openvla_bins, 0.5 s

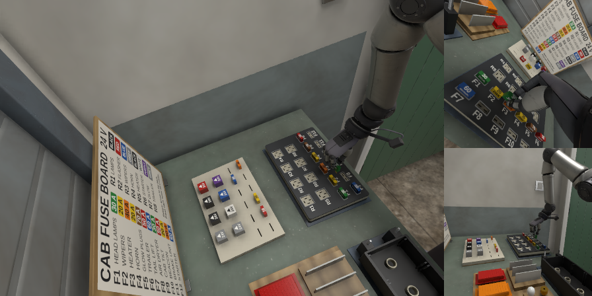R 329 49 721, 18 61 77, -93 36 -7, 1, tips 13 28 105, 14 45 106, 5 38 54, -8 36 48. Base. Camera 737, -19 -61 -77

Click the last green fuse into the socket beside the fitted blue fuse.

144 138 135 128 128 128 0 128 128 128 128 128 128 128 128 128 128 128 128 128 128 128
